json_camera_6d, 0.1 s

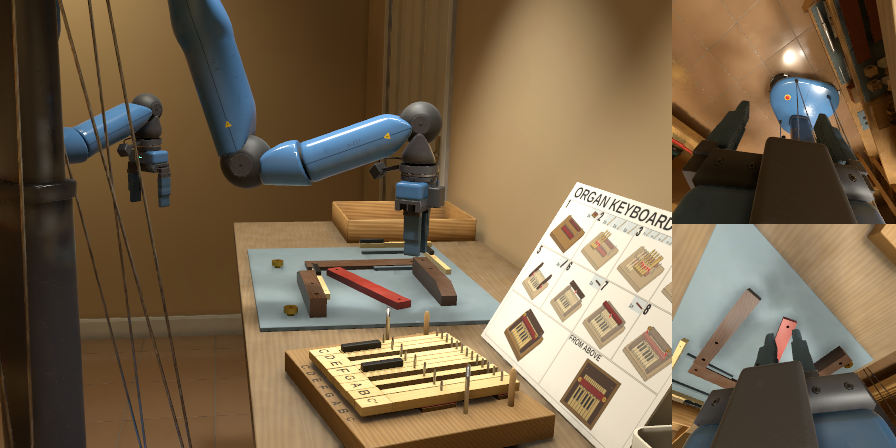R 144 42 1346, -2 98 21, -46 17 -87, 24. L -464 -61 1848, -2 98 21, 82 14 -56, 94. Base. Camera 1300, 2 -98 -21
{"right": {"position": [0.144, 0.042, 1.346], "rotation": [0.885, 0.111, -0.451, -0.465, 0.174, -0.868], "gripper": 0.024}, "left": {"position": [-0.464, -0.061, 1.848], "rotation": [0.576, -0.162, 0.801, 0.817, 0.140, -0.559], "gripper": 0.094}, "base": [0.000, 0.000, 0.000]}

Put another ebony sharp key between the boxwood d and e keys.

{"right": {"position": [0.164, 0.030, 1.407], "rotation": [0.763, 0.153, -0.627, -0.646, 0.151, -0.749], "gripper": 0.024}, "left": {"position": [-0.464, -0.061, 1.847], "rotation": [0.576, -0.163, 0.801, 0.817, 0.140, -0.559], "gripper": 0.094}, "base": [0.000, 0.000, 0.000]}
